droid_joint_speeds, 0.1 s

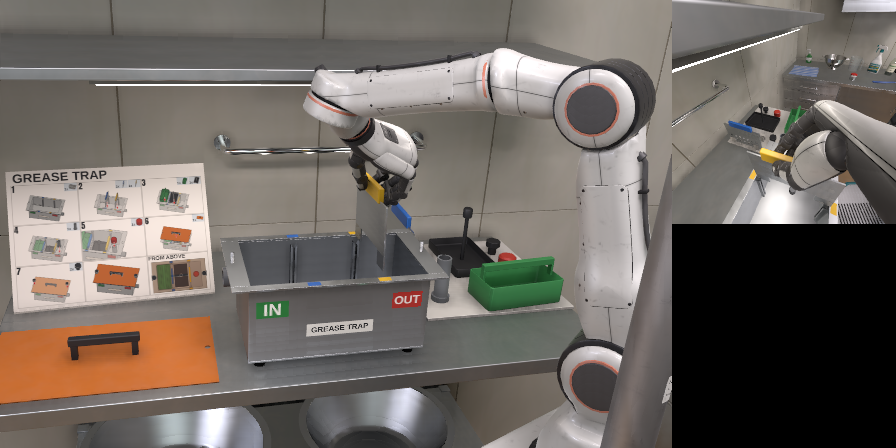R joints -18 6 98 -79 96 119, 634 -26 327, 53 -17 -83, -30 -95 0, 6, tips 21 52 176, 29 80 178, 5 80 178, -18 76 172, -39 77 155. Torso joints 518. Base. Camera -352 786 761, 74 -55 -38, -58 -81 5

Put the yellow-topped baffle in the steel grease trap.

[0.00, -0.01, 0.05, 0.01, -0.04, 0.05, 1.00, 0.000, 0.000, 0.000, 0.000, 0.000, 0.000, 0.000, 0.000, 0.000, 0.000, 0.000, 0.000, 0.000, 0.000, 0.000, 0.000, 0.000, 0.000, 0.00]
